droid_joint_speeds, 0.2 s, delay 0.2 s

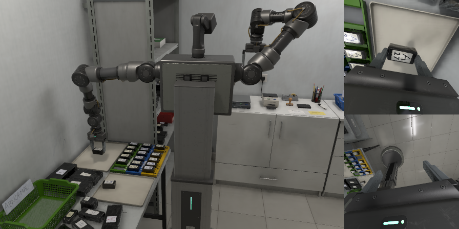R joints -17 137 55 132 -73 50 170, 339 -307 1389, 0 0 -100, 0 -100 0, 110. L joints -4 89 -67 95 -19 -6 84, 155 637 848, 0 0 -100, 12 99 0, 71. Torso joints 906. Base. Camera -1336 -99 1729, 91 15 -37, 16 -99 -1

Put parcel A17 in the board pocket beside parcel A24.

[0.00, 0.00, 0.00, 0.00, 0.00, 0.00, 0.00, 0.00, -0.18, -0.10, -0.15, 0.59, 0.29, -0.69, 0.10, 0.38, 0.000, 0.000, 0.000, 0.00]
